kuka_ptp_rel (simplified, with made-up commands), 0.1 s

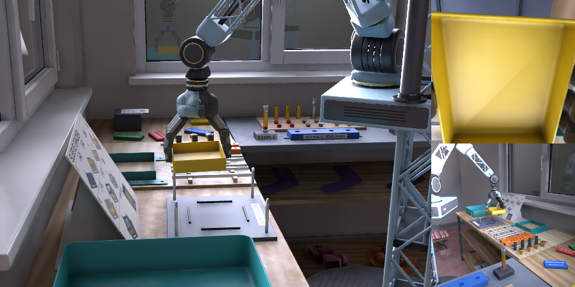R joints -80 41 -42 115 43 40 -19, 468 425 159, 1 0 -100, 88 48 1, 138, tips 0 -83 176, 30 78 178, 0 78 178, -30 78 178. Torso joints 513. Base. Camera -197 1828 627, 38 -88 -28, -92 -40 0

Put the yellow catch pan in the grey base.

PTP_REL {A1 -1.01, A2 1.09, A3 1.27, A4 -0.02, A5 1.16, A6 -1.15, A7 1.05}
GRIP(123.2)
